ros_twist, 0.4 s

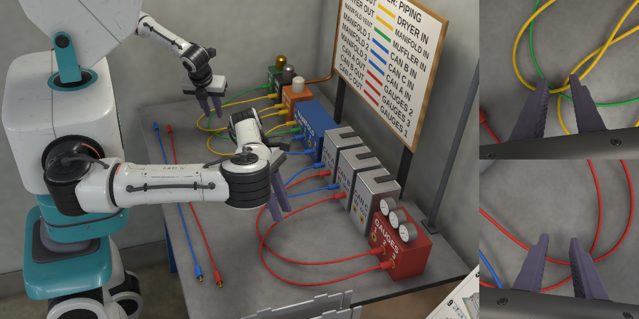R 500 -138 932, 29 -27 -92, -78 -62 -6, 29. L 451 364 932, 25 30 -92, 86 -51 7, 29. Base. Camera 136 -1004 1815, 22 76 -61, 96 -28 0

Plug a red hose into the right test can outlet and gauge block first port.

right_twist: {linear: {x: -0.117, y: -0.057, z: -0.013}, angular: {x: -0.07, y: 0.04, z: -0.66}}
right_gripper: {position: 0.029}
left_twist: {linear: {x: -0.150, y: 0.105, z: -0.010}, angular: {x: 0.07, y: 0.07, z: 0.74}}
left_gripper: {position: 0.029}
cmd_vel: {linear: {x: 0.000, y: 0.000}, angular: {z: 0.000}}
